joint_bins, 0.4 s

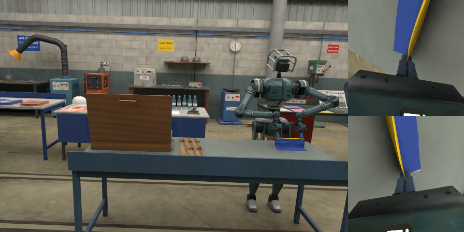R joints 39 35 -76 117 22 -86 -13, 393 -103 58, 41 0 -91, 91 -1 41, 2. L joints 77 29 -118 116 36 -70 16, 400 95 60, 43 0 -90, -90 1 -43, 3. Torso joints 487. Base. Camera 2483 -1018 663, -98 2 -20, 1 100 3

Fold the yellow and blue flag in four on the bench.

108 132 112 134 87 137 146 0 105 124 116 134 84 113 155 0 128 128 128 128
